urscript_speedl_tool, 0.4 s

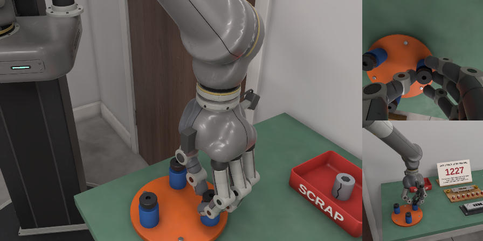R 52 440 446, 0 100 0, 69 1 -72, 24, tips 0 -22 176, 30 12 176, 0 26 179, -30 13 176. Base. Camera 1315, 0 56 83, 100 -1 0

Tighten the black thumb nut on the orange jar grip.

speedl(in_tool([0.003, 0.002, 0.000, 0.00, 0.00, 2.08]), a=5)
rq_move(240)
set_thumb([0.000, 0.000, 0.000])
set_index([0.000, -0.001, 0.000])
set_middle([0.000, 0.000, 0.000])
set_ring([0.000, -0.003, 0.000])
set_base([0.000, 0.000, 0.000])
